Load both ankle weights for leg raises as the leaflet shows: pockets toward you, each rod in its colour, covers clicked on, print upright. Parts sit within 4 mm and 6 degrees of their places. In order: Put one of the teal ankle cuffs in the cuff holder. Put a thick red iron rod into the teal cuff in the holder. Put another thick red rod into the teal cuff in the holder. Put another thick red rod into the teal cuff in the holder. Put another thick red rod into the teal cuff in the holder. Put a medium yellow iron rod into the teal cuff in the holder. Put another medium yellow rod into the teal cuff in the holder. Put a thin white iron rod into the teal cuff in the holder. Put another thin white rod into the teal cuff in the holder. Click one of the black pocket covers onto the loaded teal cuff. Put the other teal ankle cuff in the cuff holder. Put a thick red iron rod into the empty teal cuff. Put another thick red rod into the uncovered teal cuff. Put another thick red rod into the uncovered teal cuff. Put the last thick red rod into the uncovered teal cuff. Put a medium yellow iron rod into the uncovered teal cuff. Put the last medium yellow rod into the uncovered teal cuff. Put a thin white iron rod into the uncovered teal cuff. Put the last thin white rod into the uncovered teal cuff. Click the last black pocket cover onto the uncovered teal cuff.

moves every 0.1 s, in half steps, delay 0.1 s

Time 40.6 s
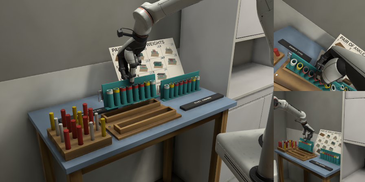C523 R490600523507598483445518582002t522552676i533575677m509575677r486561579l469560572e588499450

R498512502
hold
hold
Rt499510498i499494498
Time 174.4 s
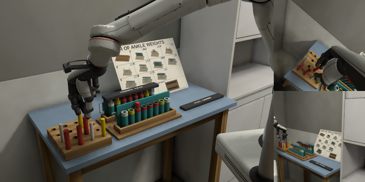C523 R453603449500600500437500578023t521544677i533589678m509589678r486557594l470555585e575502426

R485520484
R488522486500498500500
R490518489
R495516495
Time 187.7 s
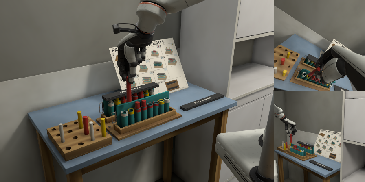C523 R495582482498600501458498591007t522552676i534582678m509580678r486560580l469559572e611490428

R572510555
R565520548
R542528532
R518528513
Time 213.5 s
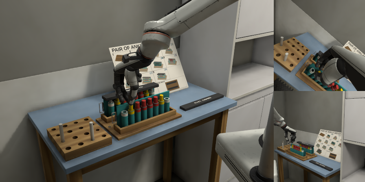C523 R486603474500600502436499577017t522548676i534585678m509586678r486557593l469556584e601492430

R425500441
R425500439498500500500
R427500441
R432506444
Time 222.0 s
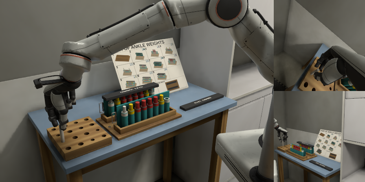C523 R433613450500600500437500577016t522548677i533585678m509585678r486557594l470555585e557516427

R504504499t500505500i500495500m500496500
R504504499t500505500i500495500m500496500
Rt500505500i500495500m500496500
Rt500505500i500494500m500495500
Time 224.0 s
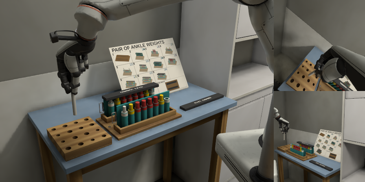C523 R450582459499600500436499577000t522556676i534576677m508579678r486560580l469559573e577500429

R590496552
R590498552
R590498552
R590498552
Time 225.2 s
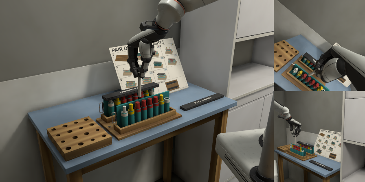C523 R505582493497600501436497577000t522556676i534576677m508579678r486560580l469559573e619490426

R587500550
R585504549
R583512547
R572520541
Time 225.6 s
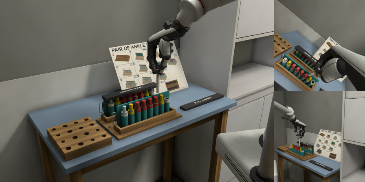C523 R524583504497600502436497577000t522556676i534576677m508579678r486560580l469559573e628491419

R547528527
R522530512t500508497m500494496r500501499
R509520503
R502506500502500500500
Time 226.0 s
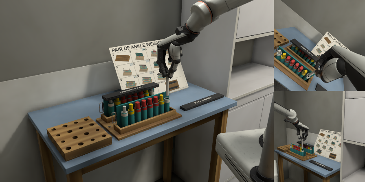C523 R532589509497600502436497577000t522556676i534576677m508579677r486561580l469559573e628491417

hold
R502498500
hold
R500502500
R496508501
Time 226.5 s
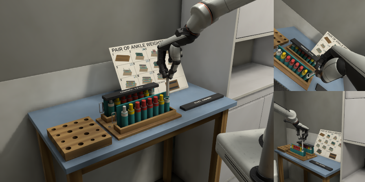C523 R532589509497600503436496577000t522556676i534576677m508579677r486561580l469559572e628491417

R498512500
R500514500
R502516498
R502524500
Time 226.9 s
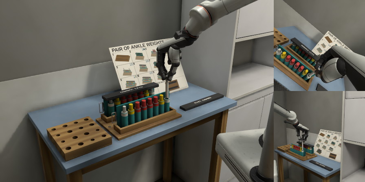C523 R532592509498600503436496577000t522556676i534576677m508579677r486561580l469559572e627491418

R504536499503500504500
R506548499
R506548497501502504500
R504542499
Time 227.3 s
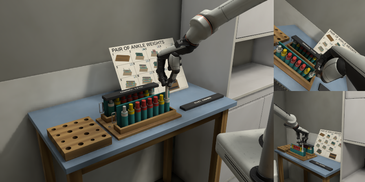C523 R532602509496600504436495577000t522556676i534576677m508579677r486561580l469559572e624490421

R504522499
hold
R502496500
hold
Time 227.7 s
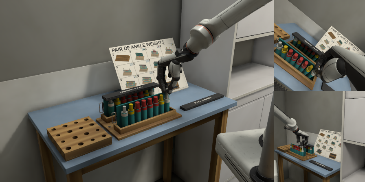C523 R532606509495600504437494577000t522556676i534576677m508579677r486561580l469559572e623490422

Rt499506498i499497499m500496498
Rt500502500i500499500m500499500
R502496500t500499500i500501500m500501500
Rt500499500i500502500m500501500
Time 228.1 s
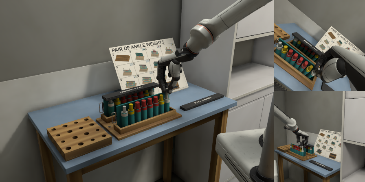C523 R532606509495600504437494577001t522556676i534576677m508579677r486561580l469559572e623490422

R502492500t500498500i500502500m500502500
R502480502t500498500i500502500m500502500
R509470507t500494500i500507500m500506500r500499502l500499502
R528486520500500498500t500488500i500513500m500512500r500496505l500498505
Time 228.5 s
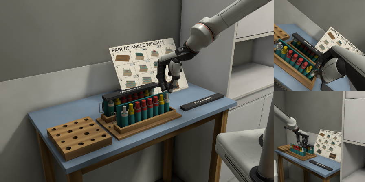C523 R532603509495600504437494577006t522553676i534579677m508582677r486561580l469559572e624490421

R546508535500502498500t500483501i500517501m500516501r500497509l500498504
R560526547498504498500t500481501i500519501m500518501r500499506l501498508
R570532553498504498500t500482500i500517500m500516500r500500504
R570532555500504498500m500509500r500500503l501499506
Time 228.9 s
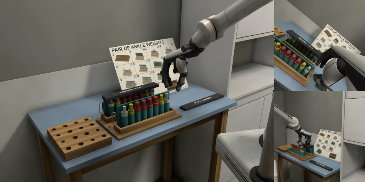C523 R541605516496600503438495578040t522536677i534597678m508599678r486557588l469557578e623490421

R572532555499504496500r500500503
R574532555t500498500r500500503
R574534555500504498500r500500503
R574534555501504496500
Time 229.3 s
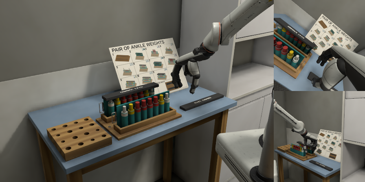C523 R558612530497600501440497580062t521525676i534608678m509608678r486557592l470555584e618490430

R572534553501504496500
R567534552499504496500r500500501
R565534550
R558534545502502498500
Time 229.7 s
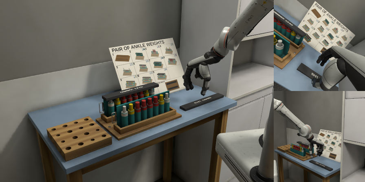C523 R571619540499600500442499581062t521524676i534608678m509608678r486557593l470555584e616491438

R548536535502504498500
R525536518
R509534505
R500520498
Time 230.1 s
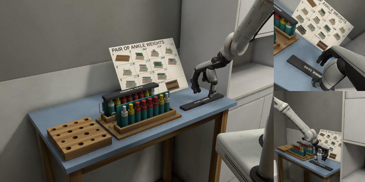C523 R581627548499600500443500582062t521525676i534608678m509608678r486557594l470555584e616493449

hold
hold
hold
R502498498
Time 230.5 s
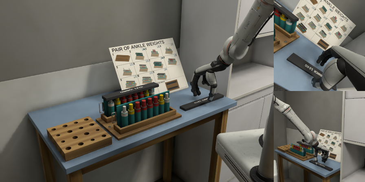C523 R581630548500600501444500583062t521525676i534608678m509608678r486557594l470555584e616494451

hold
R502504498t500505500i499496500m500495500
R500512498498500500500
R500516498i500496500m500495500
R500516500t500504500i500496500m500495500
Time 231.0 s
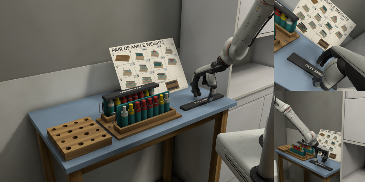C523 R581631548500600500444500583055t521528676i533605678m508604678r486557594l470555584e615494452

R500514498m500495500
R500512498t500503500i500496500m500495500
R500508498t500504500i500496500m500495500
R502504498m500495500
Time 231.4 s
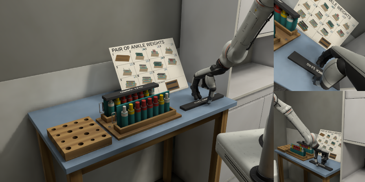C523 R581635548500600500443500582046t522532676i534600678m508597678r486557594l470555584e615495455

R502502500t500504500i500497500m501495500
Rt500504500i500497500m501495500
Rt499505500i500497500m500495500
Rt499501500i500497501m499500500
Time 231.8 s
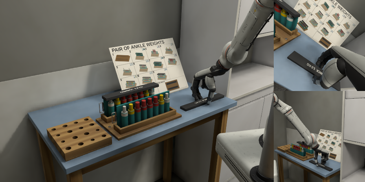C523 R581636548500600500444500583039t522534677i534597678m509592678r486557594l470555584e615495455

Ri500497501m500501500
Ri500496500
R502502498i500494500
Ri500493500
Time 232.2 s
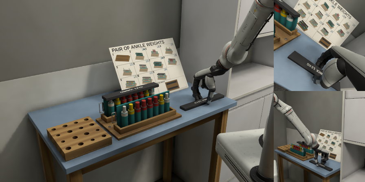C523 R581635548500600500443500582038t521534677i534593678m509593678r486557594l470555584e615495455

R502490498t500504499i500498499m500498499
R501470496t501509499i499498499m500496499r500500498l501500499
R500444498t501514497i499497498m499495498r500500496l501501496
R500424498500502500500t501514497i499495498m499494498r500500496
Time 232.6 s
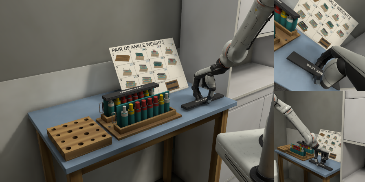C523 R581631548500600500444500583035t521535677i534592678m509592678r486557593l470556584e616493450

R501412496500506500500i499493498r500500496l501501496
R501406492500510498500m500493498r500500496l501501497
R498406488500516498500r500500496l500501497
R495428485498520498500r500501496l500501497
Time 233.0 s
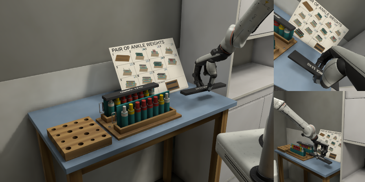C523 R580615547500600500447500585034t521537676i534592678m509592678r486557588l470557579e617491438

R495448481498524498500r500501496l500501497
R495466481498526498500
R497480480498528498500r499501496l500501497
R494492479498528498500
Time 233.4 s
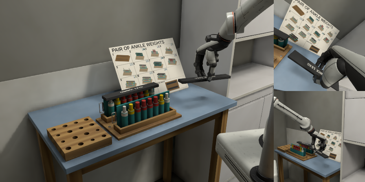C523 R579602542501600499466501594034t521536677i533591678m509592678r486558583l470558575e620490425

R494496477498528498500
R494496475498530498500r500502498l500501499
R494498475498534498500
R493498473498536498500
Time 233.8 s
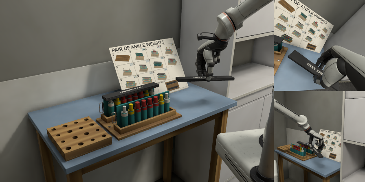C523 R578602537501600497488503599034t521536677i533591678m509592678r486560580l469560573e621490421

R493498473498536498500
R493498473498536498500
R493500473496536499500
R493500473496536501500
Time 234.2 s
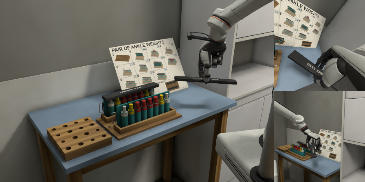C523 R577601531500600496516504599034t521536677i533591678m509592678r486560579l469560572e623490420

R493498473496536501500
R493498471496536499500
R493500471496536499500
R493502471496534501500
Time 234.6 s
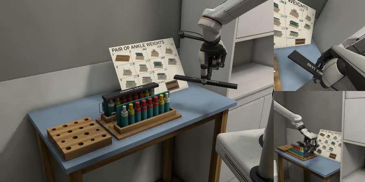C523 R575601525499600495543505590034t521536677i533591678m509592678r486560579l469560572e622490422

R493500473496534501500
R489500473494536501500
R486500474494536501500
R484500474494536501500
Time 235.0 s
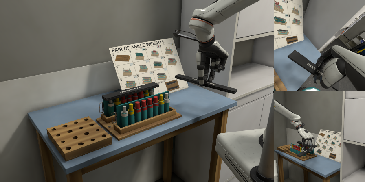C523 R573601519496600494565507575034t521536677i533591678m509592678r486560579l469560572e619490426

R480500475494536501500
R476500476496536503500
R474502476496536503500
R470500477494536503500
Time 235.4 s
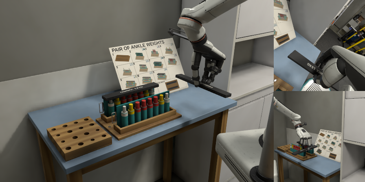C523 R569601515494600494581508557034t521536677i533591678m509592678r486560579l469560572e615490430

R466500479494536503500
R464500482496536503500
R460500480496536503500
R456500481496536503500
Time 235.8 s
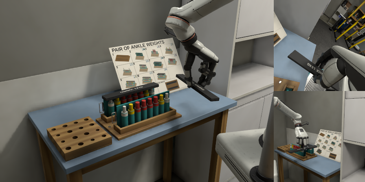C523 R560601510491599495595510529034t521536677i533591678m509592678r486560579l469560572e606492437

R455500483497536505500
R451500484497536505500
R451500486497536505500
R451500486497536505500
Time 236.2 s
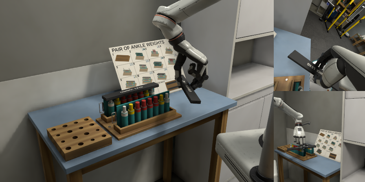C523 R551600507488599497599512505034t521536677i533591678m509592678r486560579l469560572e600494442

R453498484499534504500
R453498484499534504500
R453498484499536506500
R453498484499536506500
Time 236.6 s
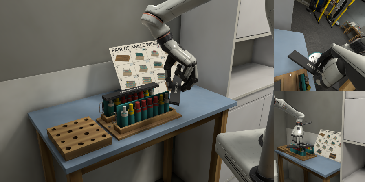C523 R540600504487599500597513478034t521536677i533591678m509592678r486560579l469560572e592497447

R453498484499534506500
R451498486499534506500
R451498484499536504500
R451498484499536504500
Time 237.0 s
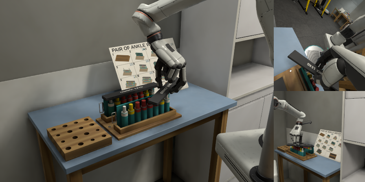C523 R528600500485599505585516450034t521536677i533591678m509592678r486560579l469560572e585501451

R451498484501536506500
R453498484501534506500
R455496485501532506500
R455496485501532506500
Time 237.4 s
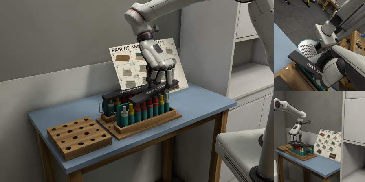C523 R517600497486598510568517429034t521536677i533591678m509592678r486560579l469560572e580504453

R465502488501526506500
R479510493501516504500
R491510495499508504500
hold
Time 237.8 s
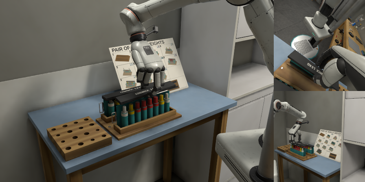C523 R510601495487598513555518418034t521536677i533591678m509592678r486560579l469560572e578505454

hold
R502498500
hold
hold
hold
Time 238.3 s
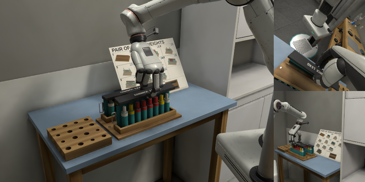C523 R510602495485598513554519418034t521536677i533591678m509592678r486560579l469560572e579505454

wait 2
R507506495495498505500
R511514494491498510500
R508512497493498509500
R504506497
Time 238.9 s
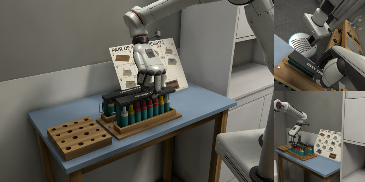C523 R511604494480598508554518418034t521536677i533591678m509592678r486560579l469560572e580504455

R502502498500498500500
R502502500500496498500
R500502502495498497500
R498500502491500493500
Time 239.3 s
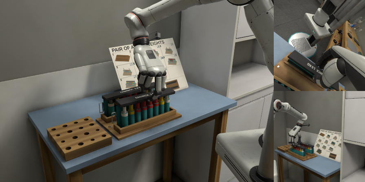C523 R510605494481598506556516418034t521536677i533591678m509592678r486560579l469560572e579505456

R499500504486500490500
R497502505482500489500
R494502503486500488500
R494504501490500489500
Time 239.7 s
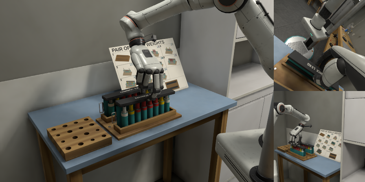C523 R510606495488599496557503418034t521536677i533591678m509592678r486560579l469560572e574511461

R495504497497500492500
R500506498501500494500
R502504498503500495500
R502502498504500497500
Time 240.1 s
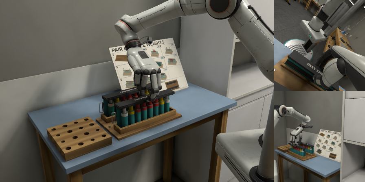C523 R509607494495600494557498418034t521536677i533591678m509592678r486560579l469560572e569516463

hold
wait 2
R502500500t501522495i499489497m499488495r499500501l501499501
R502504500t503536489i498482495m499481492r499500502
R502506500t504543485i497479493m499478490r500501501
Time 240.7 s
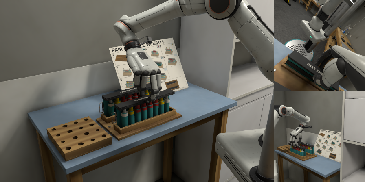C523 R509608494495600495557499418033t521537677i534591678m509591678r486560580l469559573e569516463

R502510500i497478493r500501499
R502516500t504543484l500500499
R502522500
R502528500t505543484m499480492
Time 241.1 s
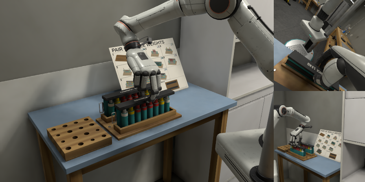C523 R509608494495600495556499417032t521538676i534591678m509591677r486561580l469559573e569516463

R502530500
R502530500
R504530499
hold
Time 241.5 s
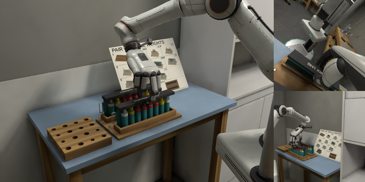C523 R509609494495600495556499417032t521537676i534590678m509591677r486561580l469559572e569516463

hold
R502516500
R502506500
R504498499
R504494499
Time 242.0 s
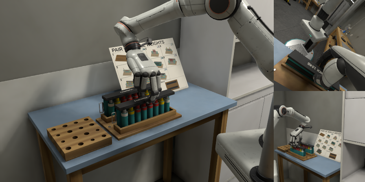C523 R509609494495600495557499418032t521537676i534591678m509591677r486561580l469559572e569516463

R504494499
R502494500
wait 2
Rt503533490i497483495m499484494
R504492499t501512497i499494498m500494498
Rt500499500i500501500m500501500
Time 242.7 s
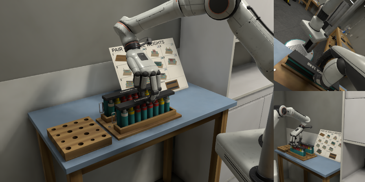C523 R509608494495600495557498418033t521537676i534591678m510591678r486561580l469559572e569516463

R502488500t500499500i500501500
R502474498t500499500i500502500m500502500
R503460495t500498500i500502500m500502500
R510444486t500495500i500506500m500506500r500499502l500499502
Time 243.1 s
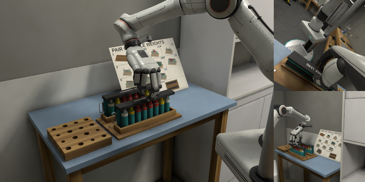C523 R509603494495600495557499418037t521535676i534594679m510594678r486561580l469559572e570514462

R518436475t500494500i500509500m500508500r500498506l500500504
R530440459t500497500r500498505l501498504
R537450445m499504500r500498509l501498508
R540456439l501498506
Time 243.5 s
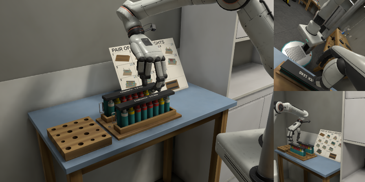C523 R514592488494600495557499418050t521530676i534602679m510601678r486558585l469558577e575509458

R539462443r500499506l500501504
R533470454r500500503l501500502
R523480468r500500502
R513490484l501498502
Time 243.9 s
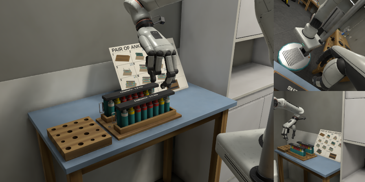C523 R521584476494600496557500418051t521530676i534603679m509602678r486557593l470556583e586499448

Rr500500501l500499501
Rl500499501
hold
hold
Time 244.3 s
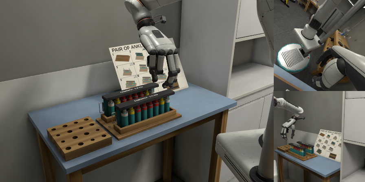C523 R522584476495600495557499418051t521530676i534603679m509602678r486557594l469555584e586499448

hold
hold
hold
hold
